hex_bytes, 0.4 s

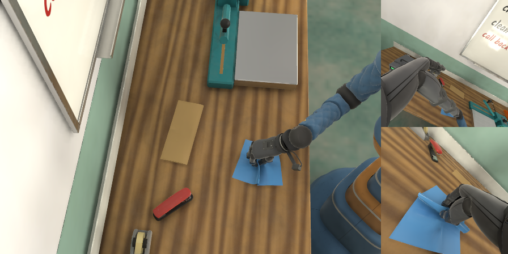R 216 1495 624, -2 100 0, -99 -2 10, 0, tips 17 43 121, 24 56 124, 6 55 124, -13 52 121. L 448 877 314, -33 49 80, 90 -9 43, 96, tips 17 13 122, 29 -106 124, 6 -107 125, -18 -107 121. Camera 1515, -1 89 46, 100 2 0

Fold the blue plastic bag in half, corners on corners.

7FF81A76B7F4800800FFF7FF8117FB800800800800800800800800800800800800800800800000800800800800800800800800800800800800
